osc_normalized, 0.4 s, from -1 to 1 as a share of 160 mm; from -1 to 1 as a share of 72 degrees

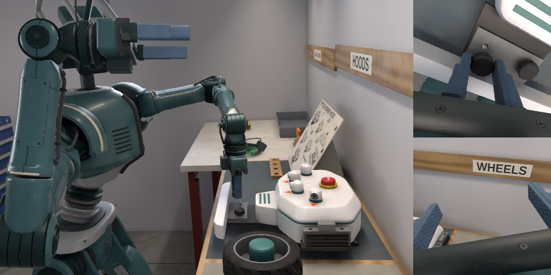R 374 -398 545, 97 22 -7, 23 -94 25, 110. L 413 81 98, -2 0 -100, 25 -97 0, 28. Base. Camera 499 -1030 550, -14 96 -24, 99 13 -7

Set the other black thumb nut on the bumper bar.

[0.000, 0.000, 0.000, 0.000, 0.000, 0.000, -1.00, 0.047, 0.008, -0.094, 0.001, -0.006, -0.048, 1.00, 0.000, 0.000, 0.000]
